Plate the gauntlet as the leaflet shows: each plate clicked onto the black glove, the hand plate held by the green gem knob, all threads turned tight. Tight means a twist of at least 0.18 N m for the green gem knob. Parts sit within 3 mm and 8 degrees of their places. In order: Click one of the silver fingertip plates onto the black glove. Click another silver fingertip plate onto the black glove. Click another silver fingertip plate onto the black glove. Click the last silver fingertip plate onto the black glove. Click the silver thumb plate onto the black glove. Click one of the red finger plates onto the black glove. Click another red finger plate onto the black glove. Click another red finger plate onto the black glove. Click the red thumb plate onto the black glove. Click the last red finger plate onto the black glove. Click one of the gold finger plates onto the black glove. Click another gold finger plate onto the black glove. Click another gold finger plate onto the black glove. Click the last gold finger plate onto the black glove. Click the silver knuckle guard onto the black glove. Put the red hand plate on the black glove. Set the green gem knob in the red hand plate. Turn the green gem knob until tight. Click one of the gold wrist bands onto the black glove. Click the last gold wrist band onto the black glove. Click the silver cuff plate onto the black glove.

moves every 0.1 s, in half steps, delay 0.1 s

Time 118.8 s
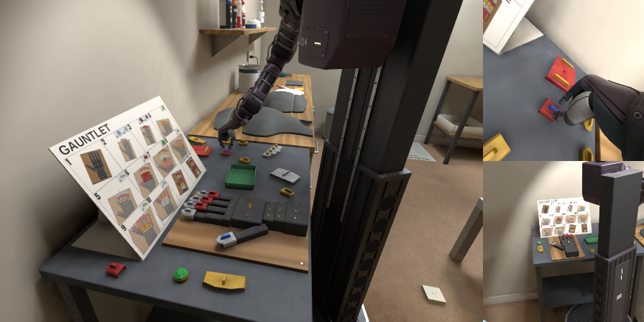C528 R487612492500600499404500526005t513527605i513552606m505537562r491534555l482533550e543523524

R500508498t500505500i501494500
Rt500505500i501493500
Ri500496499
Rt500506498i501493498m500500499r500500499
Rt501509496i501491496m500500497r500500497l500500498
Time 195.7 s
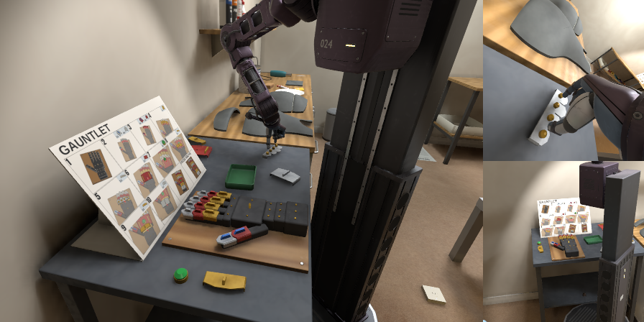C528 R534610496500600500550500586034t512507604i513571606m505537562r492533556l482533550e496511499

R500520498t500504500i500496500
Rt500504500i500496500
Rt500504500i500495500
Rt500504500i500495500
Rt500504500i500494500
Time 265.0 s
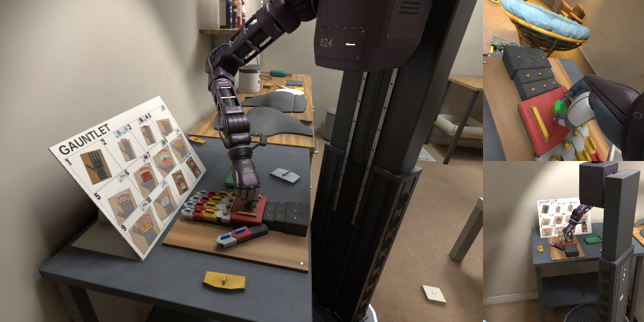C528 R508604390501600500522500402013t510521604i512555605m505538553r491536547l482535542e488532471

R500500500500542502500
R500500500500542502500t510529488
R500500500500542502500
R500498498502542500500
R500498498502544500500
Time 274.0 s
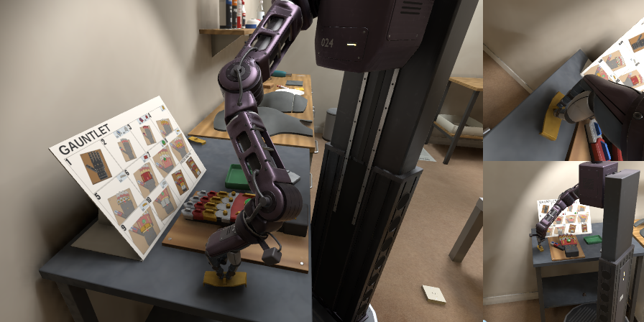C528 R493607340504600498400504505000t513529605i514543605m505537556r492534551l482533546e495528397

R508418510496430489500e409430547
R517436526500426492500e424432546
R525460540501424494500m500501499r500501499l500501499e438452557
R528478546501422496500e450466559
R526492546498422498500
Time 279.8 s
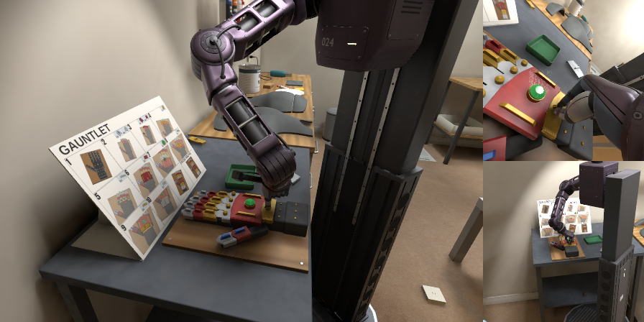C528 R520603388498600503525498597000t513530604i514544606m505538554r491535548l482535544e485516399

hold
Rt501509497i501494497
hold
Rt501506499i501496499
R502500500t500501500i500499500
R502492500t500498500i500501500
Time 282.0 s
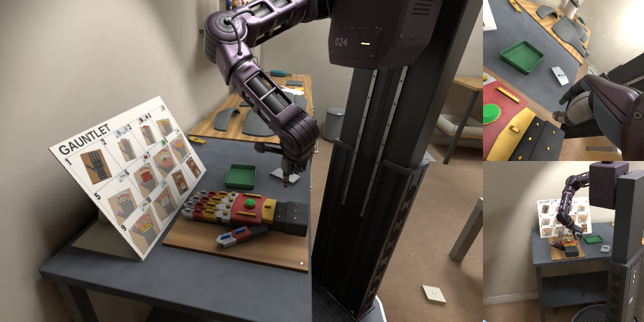C528 R537591402498600503524498597007t513525605i513553606m505537562r491533555l482534549e499508413

B477496502
hold
hold
hold
hold
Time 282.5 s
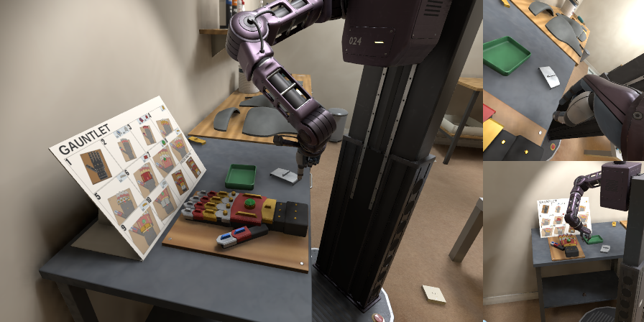C528 R542592407499600503524497597007t513525605i513553606m505537562r491533555l482534549e503508417

hold
hold
hold
hold
R474502530496496491500t500498500i500503500
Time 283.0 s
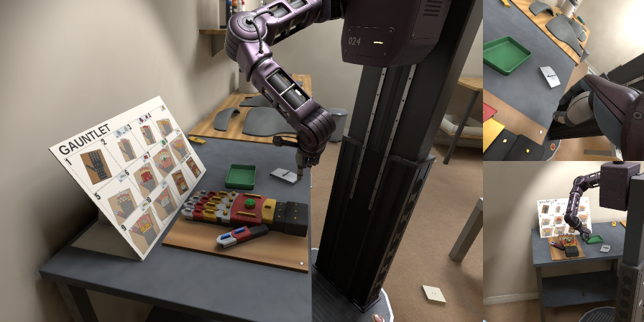C528 R542591407498600503524497597007t513525605i513553606m505537562r491533555l482534549e503508417

R447502561489496482500
R423504591484500477500
R415504602484508478500
R412502605485512483500
R417502602488514487500
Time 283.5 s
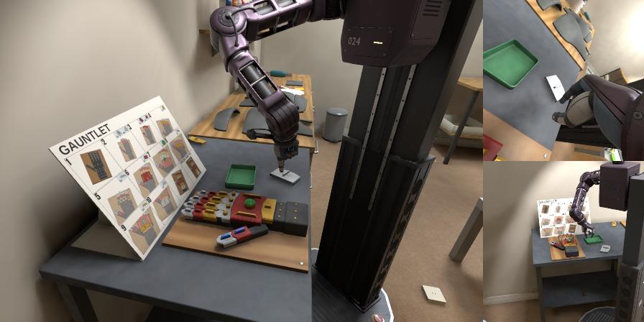C528 R527592424513599493525503597011t513523605i513556606m505537562r491533555l482534549e489503446

R417502602489510494500e485478652
R416504604488506498500
R418504606487500502500e513486639
R418504606489494504500e522484625
R416504604491484506500e529490610
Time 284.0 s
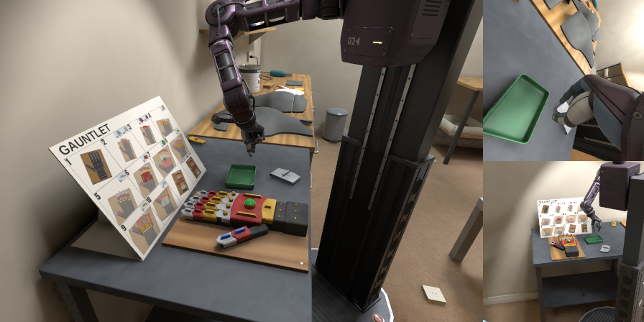C528 R509593447517597482531512594011t513523605i513556606m505537562r491533555l482534549e488498474

R415502602495474507500e533490594
R417502600498466508500e529492571
R416502598502460509500e526492556
R414502593507452507500e521496541
R415500589511448504500e517500530
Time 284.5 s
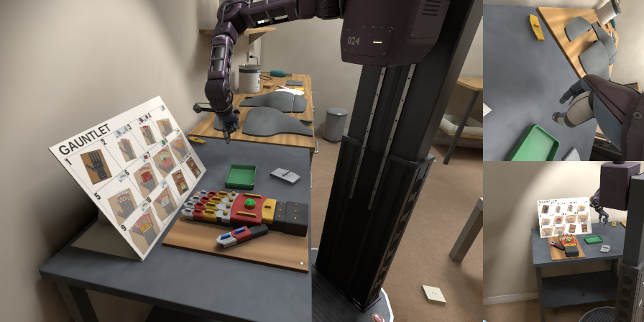C528 R486594475517597482506517598011t513523605i513556606m505537562r491533555l482534549e496496498

R417500590518446503500e514506521
R418500588520446504500e513508517
R418502586519446506500e511514514
R416502585519444506500e515516517
R418504586517444507500
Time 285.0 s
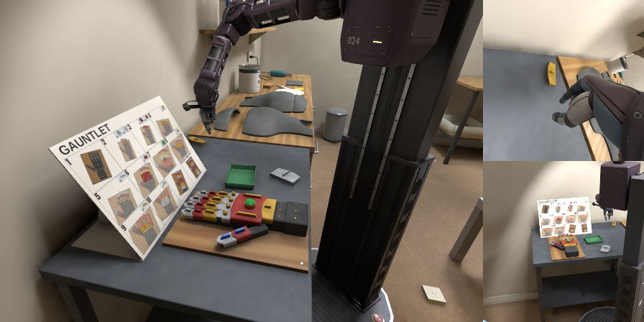C528 R467594496519598501466505594011t513523605i513556606m505537562r491533555l482534549e499497502

R422510587515444507500
R444532579507444505500
R469554563498446502500e513538505
R490560543492458500500e516542503
R497552524487472502500e511538496
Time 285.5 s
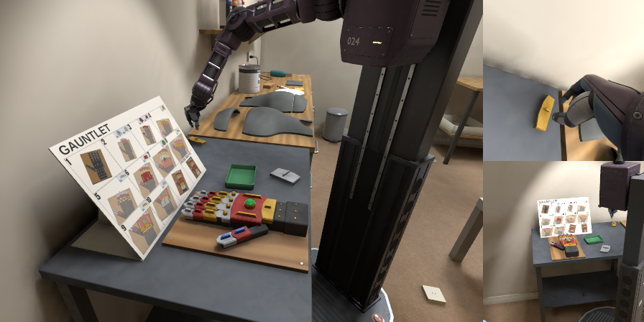C528 R451600517511598517427497569011t513523605i513556606m505537562r491533555l482534549e502502504

R500534508489484504500
R500518500
R501506496498498502500
hold
R502500498
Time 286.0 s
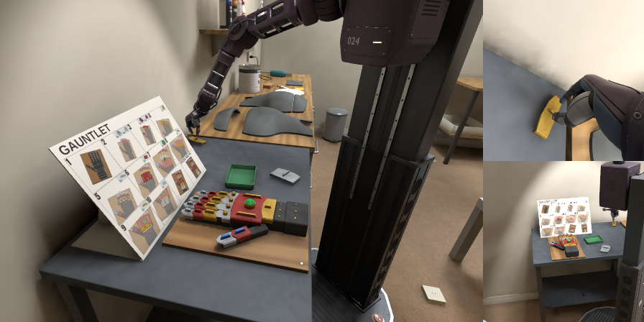C528 R450608520508599512419500558011t513523605i513556606m505537562r491533555l482534549e503508504

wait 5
R503498496
hold
hold
hold
R504514501t500506500i500495500l501499501
R506528501
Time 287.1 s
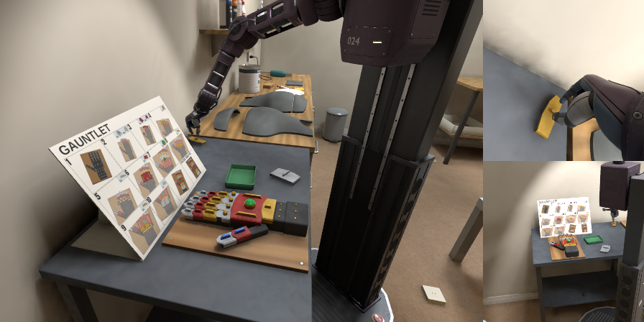C528 R451608520508599511419500558011t513523605i513556606m505537562r491533555l482534549e503508504

R506530501t500506500i500494500
R504518501t500505500i500494500
R502508498t500505500i501494500
Rt500505500i501494500
Rt500504500i501497500
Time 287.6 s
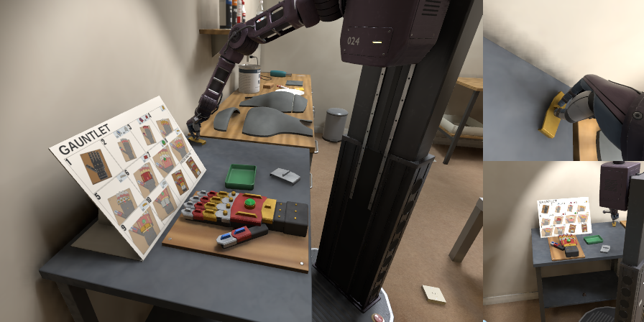C528 R451613521508599511419500558000t513531605i513548606m505537562r491533556l482533550e503513500

Rt501505498i501494498
Rt501508497i501490496m500500497r500500498l500500498
Rt501509496i501492496
Rt501509497i501495498r500500497
R502498498i501495497m500500497l501500498
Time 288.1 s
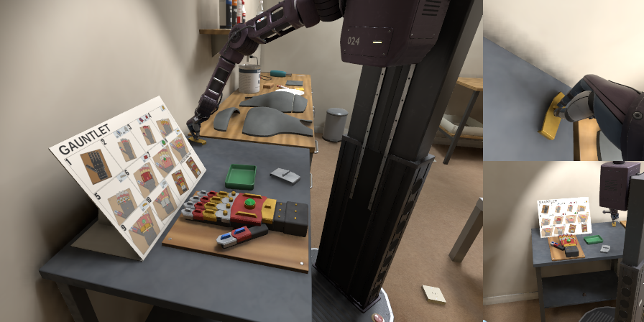C528 R451613521508599511419500558000t513531605i514545606m505537560r491533554l482533548e503513500

R502494498i501493497r500500498
R503474496500502500500
R504442491m500500497r500500498l500500498
R510414471500508500500
R519406445498514502500
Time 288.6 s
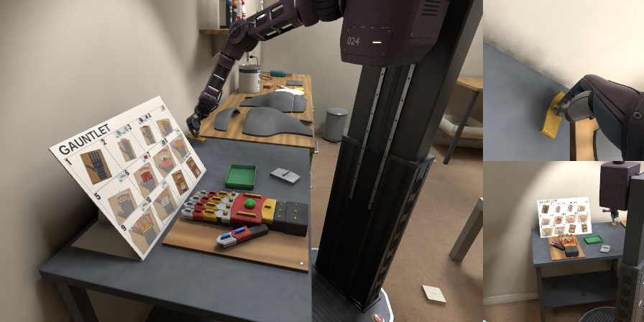C528 R451606519508599511419500559000t513532605i514546605m506537556r492533551l482533546e504504506

R529418414496524501500t501508497m500501499r500501498l500501499
R534442390496530501500
R536470377498532502500
R537488373498532502500
R541498372498534502500e459518439
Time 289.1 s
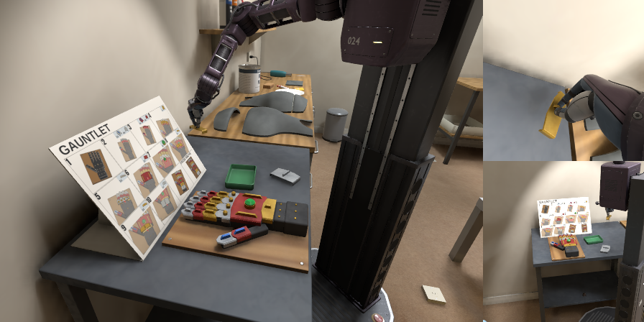C528 R457592500508599508432500573000t513532604i514546605m506538554r492534549l482534544e504497509

R546500370498534502500e455520426
R549500373497534504500e451506415
R555500374497532504500e450500401
R558498379499530504500e451490386
R564498382500530502500e459490378
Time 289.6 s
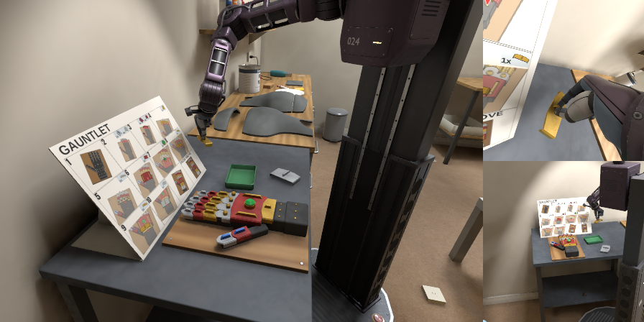C528 R470591466506600503457500590000t513532604i514546605m506538554r492534549l482534544e491500485

R567498385500530502500e469492376
R573500386500530502500e479490368
R577500387500528502500e489484359
R577500389500526502500e501484362
R579498389500526502500e513494372
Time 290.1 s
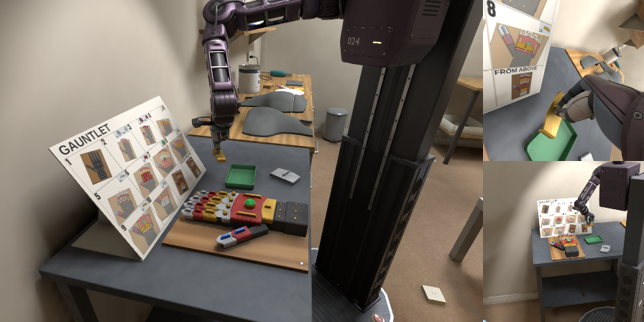C528 R486591438504600501479500598000t513532604i514546605m506538554r492534549l482534544e487497453

R584500392500526502500e523498382
R586498395499526504500e531506394
R586500395497526504500e537516405
R585500397500524502500
R585502397500524502500
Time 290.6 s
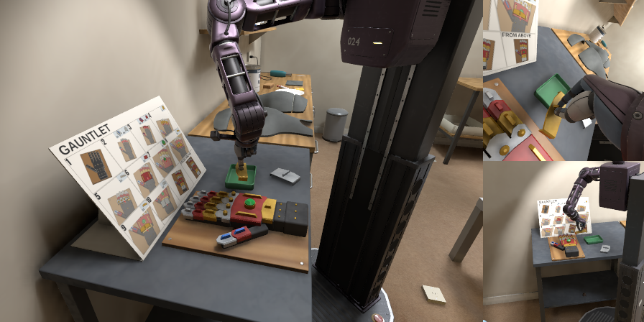C528 R506591412501600500501500600000t513532604i514546605m506538554r492534549l482534544e494499427

R585504398500524502500
R582510402499524504500
R569518420500518502500
R548528442500512502500
R527526467498508502500e534524472
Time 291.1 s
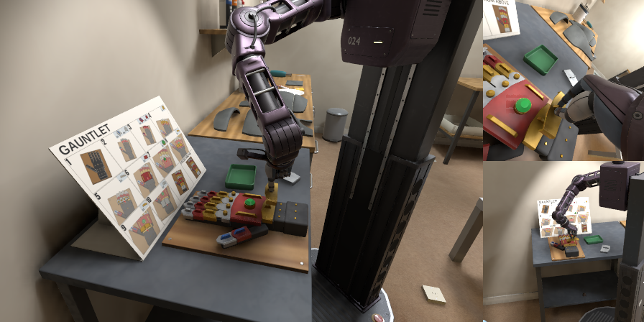C528 R524594389499600501519499598000t513532604i514546605m506538554r492534549l482534544e508509411

R513518484
hold
R502502500
hold
hold
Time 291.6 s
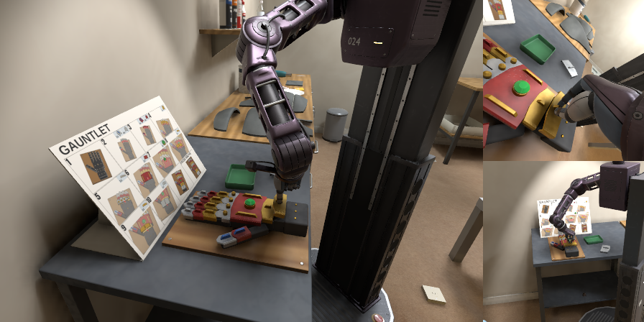C528 R527597386498600500522500598000t513532604i514546605m506538554r492534549l482534544e510510409

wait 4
R502500502
hold
hold
hold
R502502500502502500500
R502504500506504503500
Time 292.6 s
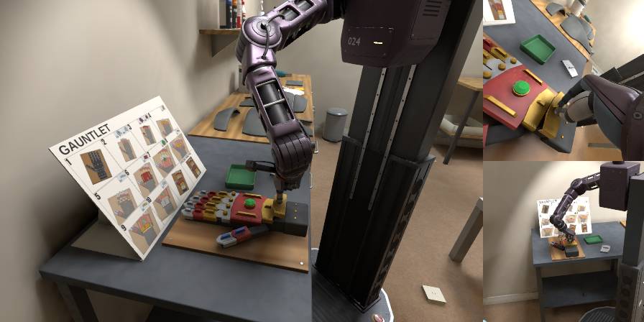C528 R527597387498600500522500598000t513532604i514546605m506538554r492534549l482534544e510510409

R504506501505504505500e515502485
R504508501
R504510499
R504510499
R504508499500500498500
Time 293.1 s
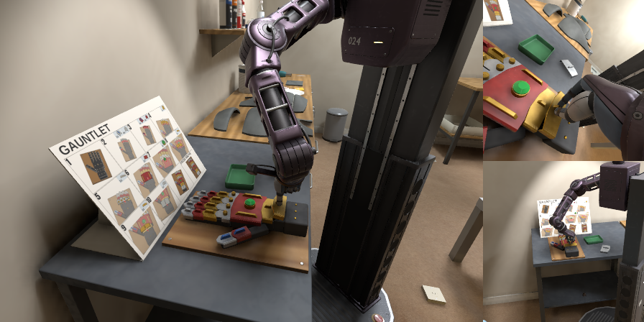C528 R527599387496600503524498597000t513532604i514546605m506538554r492534549l482534544e513511408

R502508500499500494500
R500506502496500487500
R496506501495500483500
R493508503495500483500
R495508503497500485500
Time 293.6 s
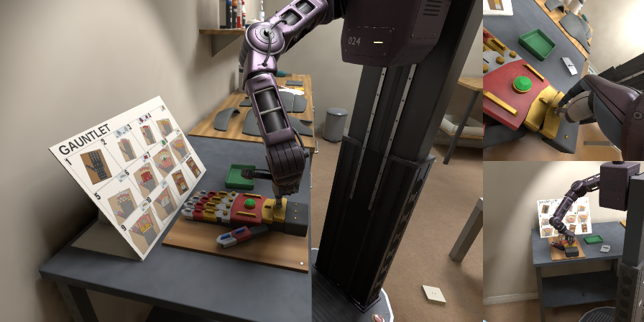C528 R526601387506600500524498597000t513532604i514546605m506538554r492534549l482534544e512514410

R498508502498500489500
R500510500
R500512500
R502516500
R502520500
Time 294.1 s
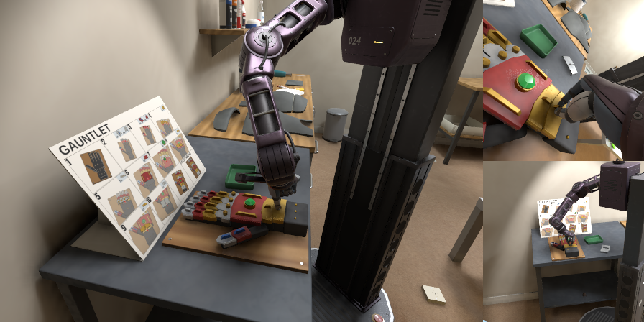C528 R526602387511599500524498597000t513532604i514546605m506538554r492534549l482534544e512515411

R502526500
R502528502
R500500500
hold
hold
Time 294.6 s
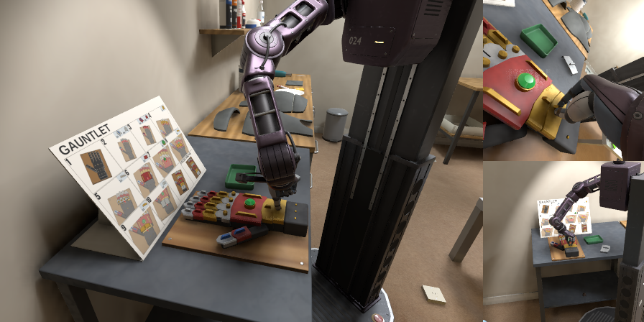C528 R526603387511599500524498597000t513532604i514546605m506538554r492534549l482534544e512515411

hold
hold
hold
R502500502t501504499i501496499r500501500
R503494505500502500500t500501500i500499500r500501500
R505470515500512500500t500498500i500502500r500499500
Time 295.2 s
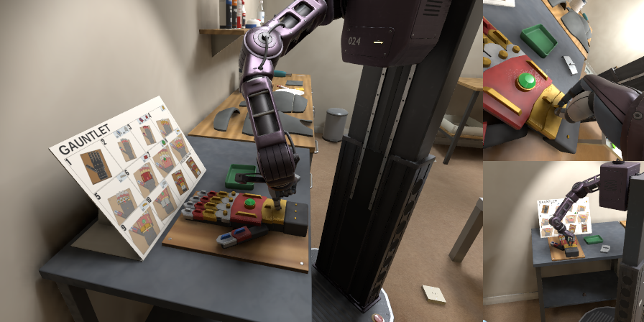C528 R526603387511599500524498597000t513531604i514546606m506538554r492534549l482534544e511515411

R509446528500526502500t500497500i499504500r500499500
R513442549500546502500t500493499i499510500m500500501r500499501l500500501
R518458567502562502500t500493500m500501503r500500503l500500502e430470586
R521476578504572503500m500499505l500500503e437490604
R521488578504574503500r500500502
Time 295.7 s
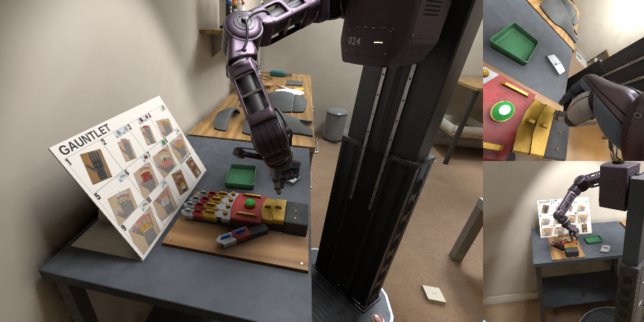C528 R528593397509600496554498584010t512524604i513555605m506538556r492533551l482534546e497507427

R522496576502574502500m500500502r500500502
R522498576502574502500m500500502l500500501
R524500576504574503500r500500502l500500501
R524500576504574501500r500500502l500500501e485504628
R522500574504572501500m500500501l501499502e499516640
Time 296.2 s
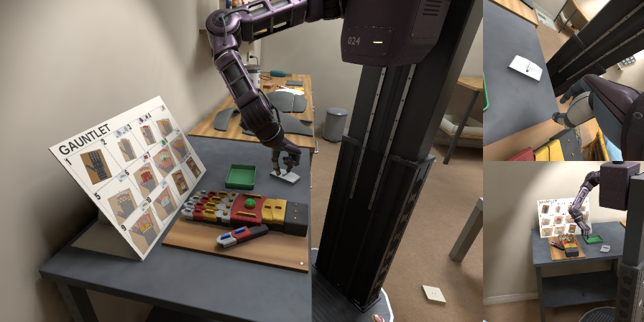C528 R533592416503600495593500537011t512523604i513556605m506537561r492533554l482534548e489506454

R522500576504574501500m500500501e512516649
R521500578504574501500e521504641
R522500574504572499500m500500501e534502639
R520508573504572499500
R521522571504570499500
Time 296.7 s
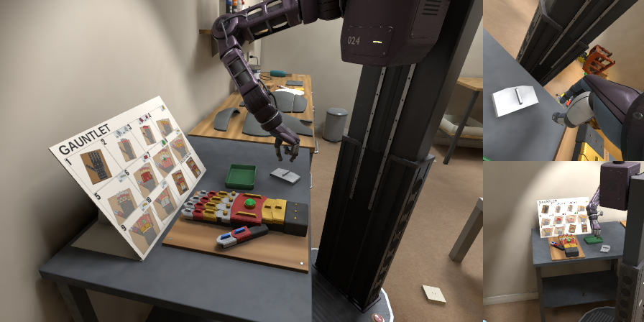C528 R537592433500600497598500481011t512522604i513556605m506537562r492533555l482533550e492507482

R518544567502564500500
R516562556502554498500
R512566535502534500500
R505556515502516500500
R502538502
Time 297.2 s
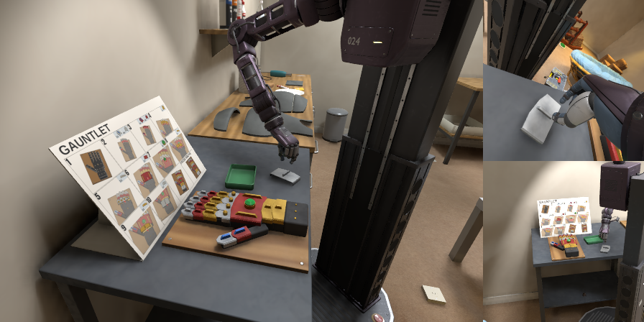C528 R541604448500600500577500436011t513522604i513556605m506537562r492533555l482533550e503512500

R500520500500502500500e506512499
R502506498e507506505
hold
hold
hold
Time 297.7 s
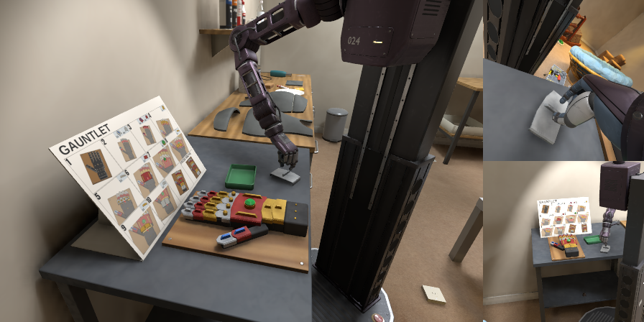C528 R541608448500600500576500435011t512522604i513556605m506537562r492533555l482533550e504514500

hold
hold
hold
R503500496
hold
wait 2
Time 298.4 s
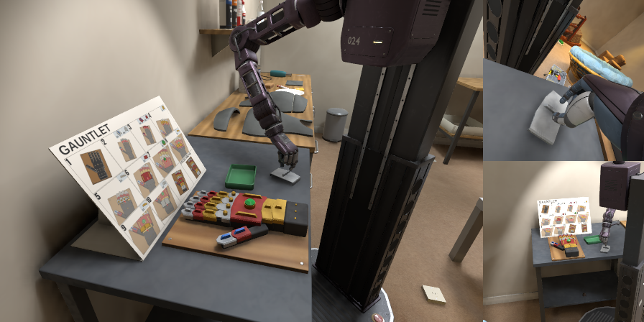C528 R541608448500600500576500435011t512522604i513556605m506537562r492533555l482533550e504514500

R503514496t500505500i500494500
R503528496
R503530496t500505500i500494500
R500520498t500504500i501494500
R500508498t500504500i501494500
Rt500504500i501494500
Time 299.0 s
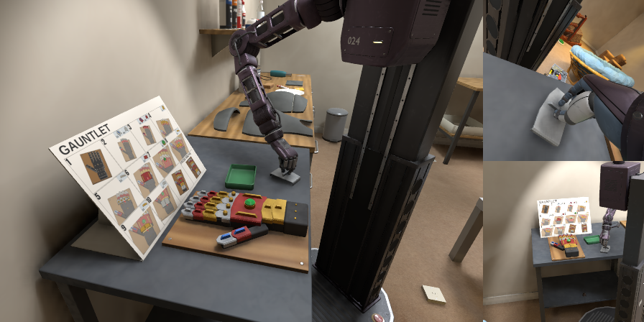C528 R542613448500600500576500435002t513528604i513549606m506537562r492533555l482533550e504518497

Rt500505500i501494499
Rt500503499
Rt501507498i501492497m500500498r500501499l500500499
Rt501507497i501491496m500500497r500500497l500500498
Rt501510497i502490497
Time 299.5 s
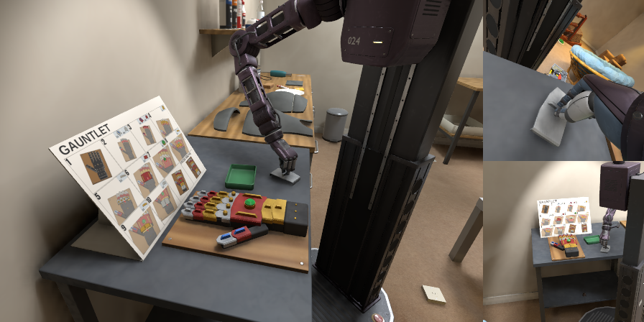C528 R541613448500600500576500435000t513530605i514545606m506537562r492534555l482533550e504518497

Rm500500497l500500498
R503496496r500500498l500500498
R501476494500498500500m500500497r500500498
R502444492500494500500
R500418478500482500500i500492497m500500497r500501498l500501498
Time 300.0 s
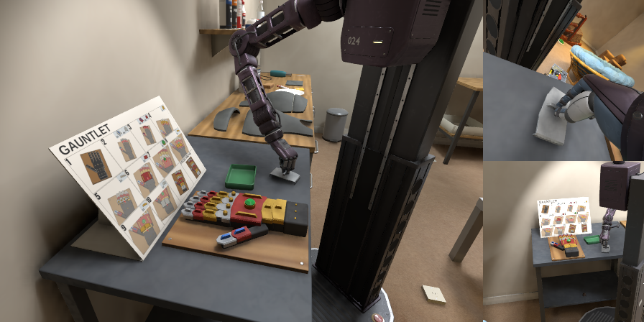C528 R541611447500600500577500436000t512530605i515544606m506537557r492533551l482533546e504515499

R498408457502464500500e472462484
R496422436502446500500e457478441
R494448425500432498500e449494406
R493474421500428498500t503511497i501494498r499501499e454510381
R493490419500426498500e463516366
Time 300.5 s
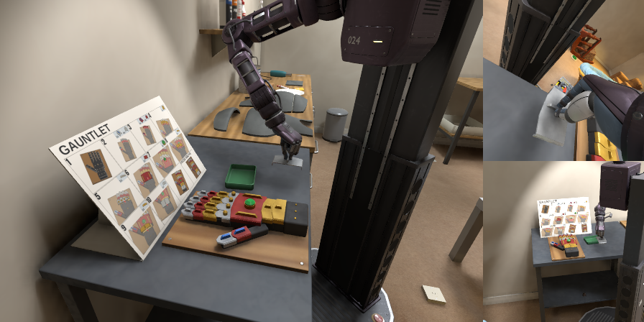C528 R540593435500600500595500470000t512530605i514543605m506537554r492534549l482534545e495511484

R495496420500426500500e474514360
R495500420500426500500
R495500420500426500500
R495500420500428500500
R495500420500428500500
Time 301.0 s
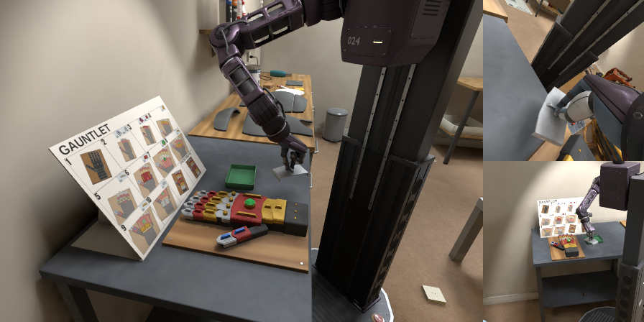C528 R539593418501600500597499526000t512529605i514543605m506537554r491535549l482534544e491514458

R495500422500426502500e530494367
R495500422500426502500e541486363
R495500422500426502500e550478367
R497504422500428500500e561478377
R496510426500432500500e567494399
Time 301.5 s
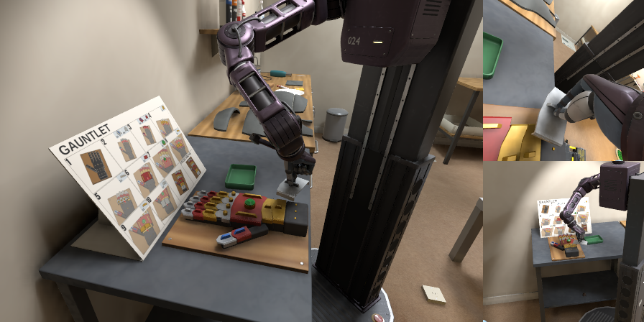C528 R537593398501600500563499578000t512529605i514543605m506537554r491535549l482534544e499512426

R496518438500442502500e564502423
R499524455500458502500e555510446
R499524473498474502500e540510463
R500518488e522506482
R501508496498494502500
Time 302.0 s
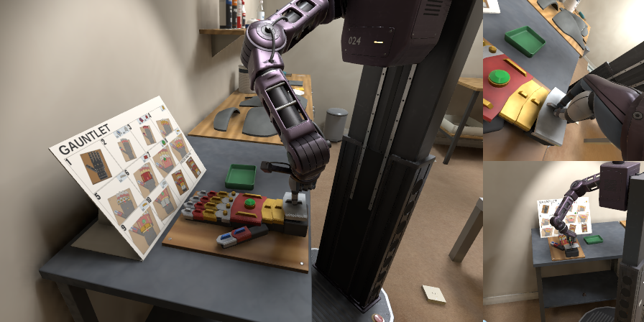C528 R536598384500600501523499597000t513530605i514543605m506537554r491535549l482534544e514513407

R502502500500498500500
hold
hold
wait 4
R502500502
hold
